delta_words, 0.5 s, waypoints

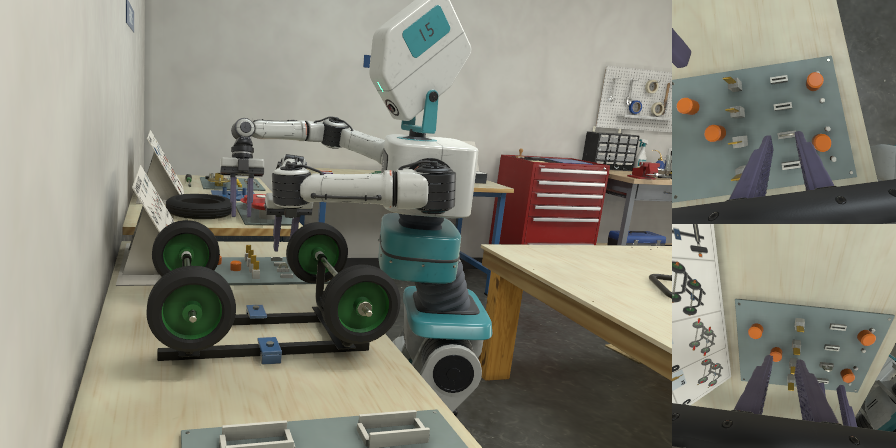R -259 380 1745, 7 95 -30, 98 0 22, 34. L -119 452 1666, -7 95 30, 96 -1 27, 34. Base. Camera 533, 2 22 98, 100 -8 0

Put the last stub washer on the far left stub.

R right 3 up 2 near 1 tipaway 0 L right 3 up 2 tipaway 0 B497500501
